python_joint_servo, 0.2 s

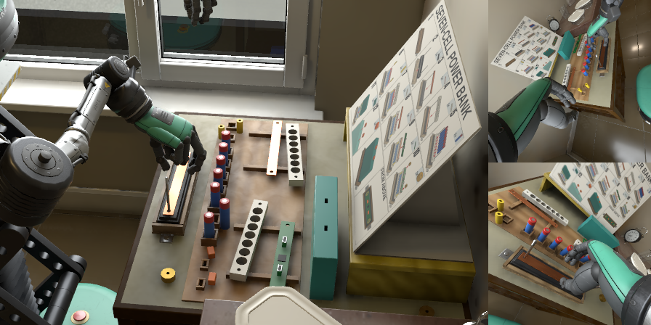R joints 61 24 -93 114 17 -90 93, 392 24 880, 6 -2 -100, 100 -1 6, 34, tips 15 22 124, 24 71 125, 7 72 126, -10 42 59, -22 40 54. L joints -19 63 32 117 94 -78 -39, 373 361 1022, 0 0 -100, -62 78 0, 13, tips 15 -33 124, 24 -61 126, 6 -61 125, -10 -41 66, -22 -39 59. Torso joints 326. Base. Camera 626 -1024 1714, -8 79 -61, 99 11 0
right.servo_j([1.069, 0.422, -1.631, 1.990, 0.294, -1.574, 1.621])
right.gripper.move(0.034)
right.move_thumb(0.015, 0.022, 0.124)
right.move_index(0.024, 0.071, 0.125)
right.move_middle(0.007, 0.072, 0.126)
right.move_ring(-0.010, 0.042, 0.059)
right.move_little(-0.022, 0.040, 0.054)
left.servo_j([-0.333, 1.106, 0.554, 2.041, 1.639, -1.361, -0.673])
left.gripper.move(0.013)
left.move_thumb(0.015, -0.033, 0.124)
left.move_index(0.024, -0.061, 0.126)
left.move_middle(0.006, -0.061, 0.125)
left.move_ring(-0.010, -0.041, 0.066)
left.move_little(-0.022, -0.039, 0.059)
torso.move(0.326)
base.move(0.000, 0.000, 0.000)

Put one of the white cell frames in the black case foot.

right.servo_j([1.117, 0.495, -1.585, 1.986, 0.369, -1.526, 1.566])
right.gripper.move(0.046)
right.move_thumb(0.015, 0.017, 0.124)
right.move_index(0.024, 0.078, 0.125)
right.move_middle(0.007, 0.078, 0.125)
right.move_ring(-0.010, 0.041, 0.061)
right.move_little(-0.022, 0.040, 0.057)
left.servo_j([-0.332, 1.107, 0.552, 2.041, 1.639, -1.360, -0.672])
left.move_little(-0.021, -0.039, 0.059)
